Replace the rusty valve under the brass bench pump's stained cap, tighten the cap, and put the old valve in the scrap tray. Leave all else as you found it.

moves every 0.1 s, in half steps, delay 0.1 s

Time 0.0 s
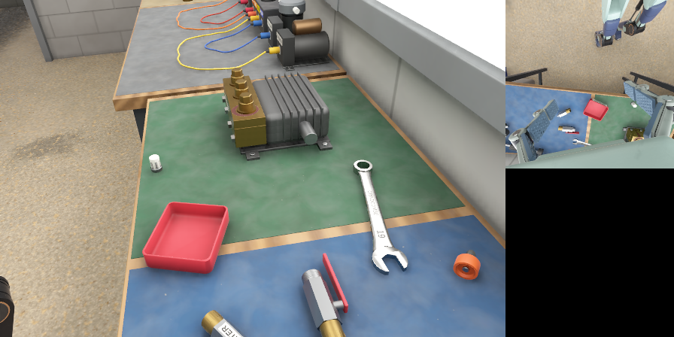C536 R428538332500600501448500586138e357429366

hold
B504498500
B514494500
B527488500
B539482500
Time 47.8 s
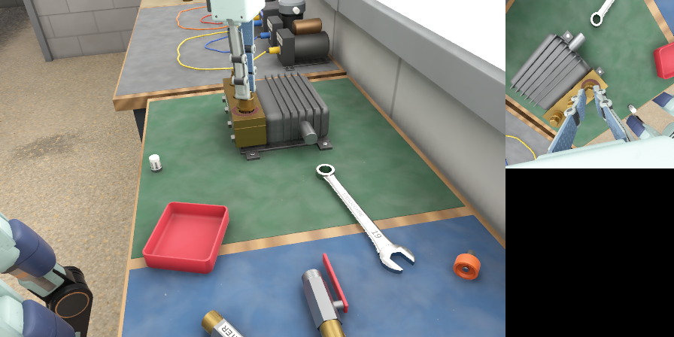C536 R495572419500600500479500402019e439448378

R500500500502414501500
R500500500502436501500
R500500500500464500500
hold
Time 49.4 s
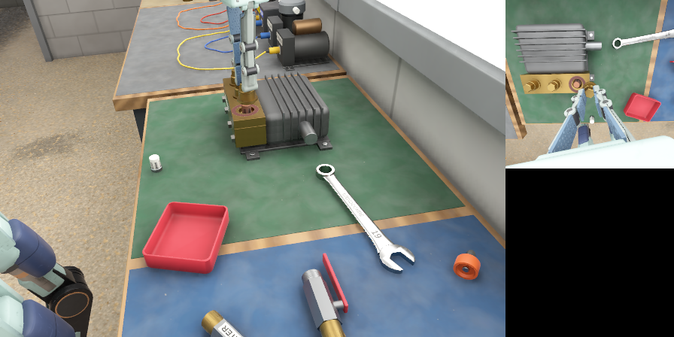C536 R496565408501600500538500408019e436446367

R508576447499522502500
R505584460500522500500
R502578476500518497500
R500564490500514497500
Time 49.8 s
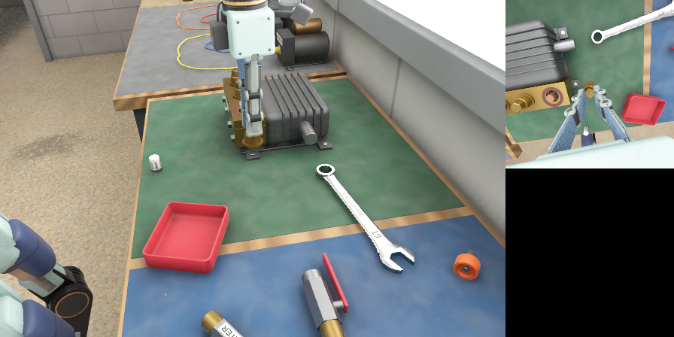C536 R498581396499600500523501403019e442452363

R500546497500508500500
R500532500500504500500
R500516500
hold
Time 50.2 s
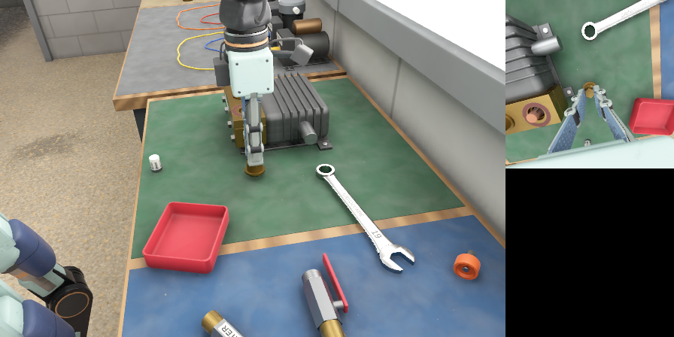C536 R498592394500600500516500401019e447457364

hold
R499504502499500502515
hold
hold
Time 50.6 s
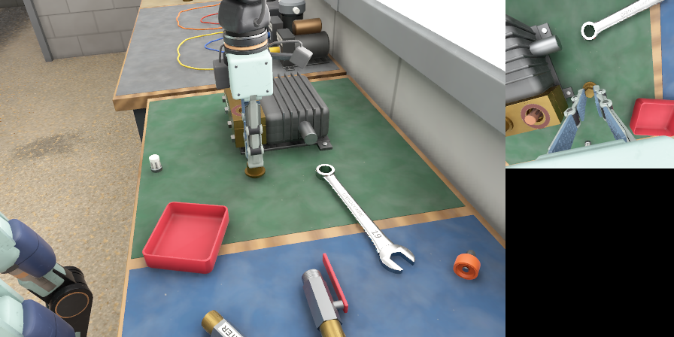C536 R498592394500600500515500401022e447457364

hold
R501496498
R500482500
R502462501
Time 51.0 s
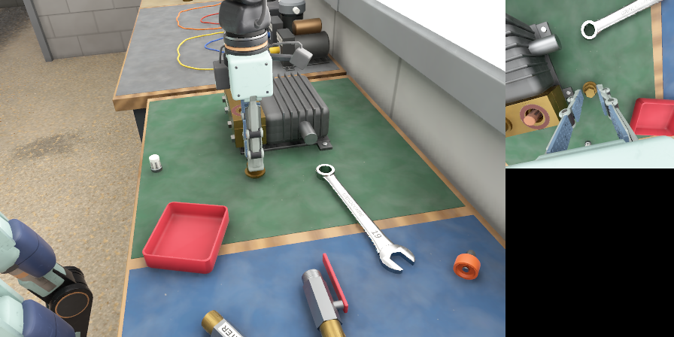C536 R498593394500600500515500401034e447457365

R499438504500512500500
R498420512500524500500
R495422527500526500500
R496432543500526500500
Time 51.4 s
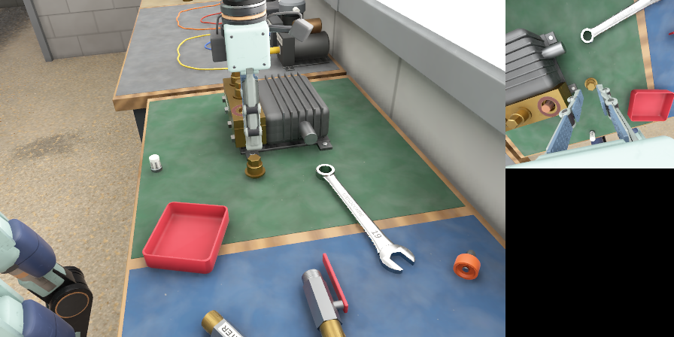C536 R498580396500600500507500400034e441450365

R494452557502526501500
R492470569502526501500
R490494572499524502500
R492510569499522502500
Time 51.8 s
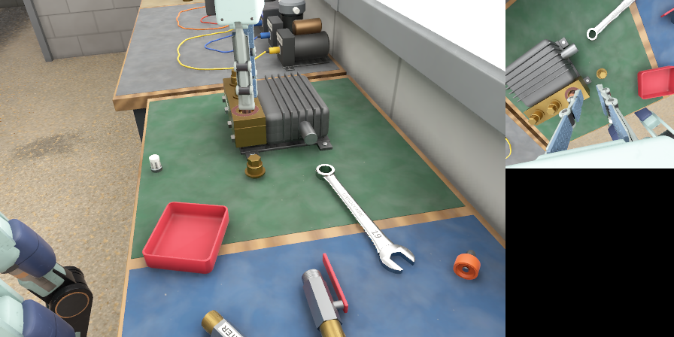C536 R496569408500600501487501401034e436446371

R493520549500518500500
R497522526501512498500
R498514509501506498500
R500506503
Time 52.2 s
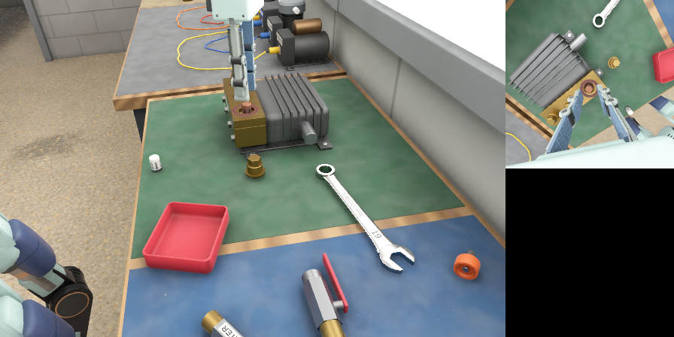C536 R495572419500600500473500404034e439448378

hold
hold
hold
R500512500
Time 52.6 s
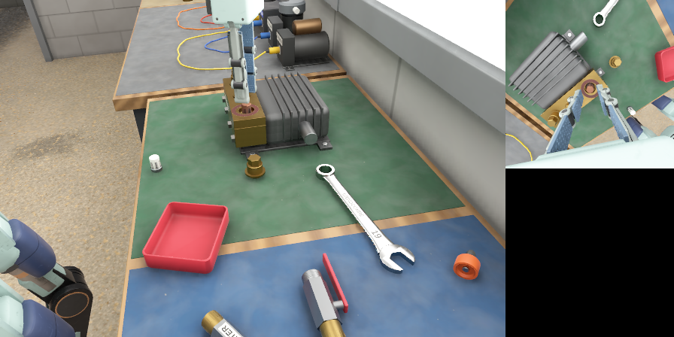C536 R495573419501600500472500404034e439448379

R497524500
R497528500
R500522500
R500516500
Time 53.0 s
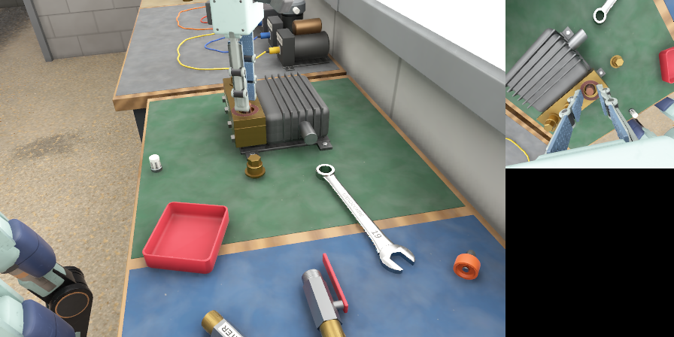C536 R495577419500600500473500404034e441450379

R500508500
hold
hold
R500500500499500502466
hold
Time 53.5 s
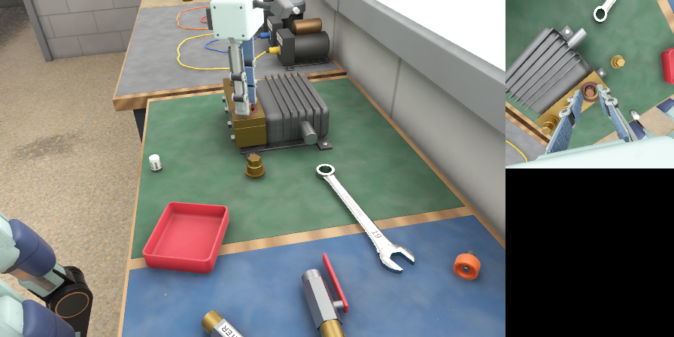C536 R495579419501600500473500404034e442451379

hold
hold
hold
hold
